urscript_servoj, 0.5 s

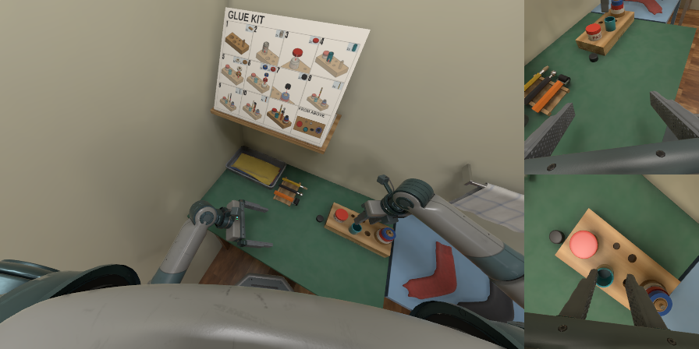R joints 10 57 -30 125 50 -91 39, 425 -370 119, 10 1 -99, 10 -99 0, 48. L joints -10 14 -17 128 50 -82 -49, 364 14 119, 15 -75 -65, -98 -19 0, 127. Torso joints 854. Base. Head 6 54. Camera 125 5 800, 58 6 -81, 10 -100 0
servoj([0.1796, 1.0022, -0.5230, 2.1890, 0.8789, -1.5889, 0.6856]) # right
rq_move(160) # right
servoj([-0.1752, 0.2403, -0.2979, 2.2295, 0.8716, -1.4255, -0.8609]) # left
rq_move(2) # left
set_torso([0.854])
set_base([0.000, 0.000, 0.0000])
set_head([0.0992, 0.9474])

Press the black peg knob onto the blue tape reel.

servoj([0.3589, 0.8436, -0.7128, 2.1421, 0.8450, -1.6774, 0.3936]) # right
set_base([0.000, 0.000, 0.0001])
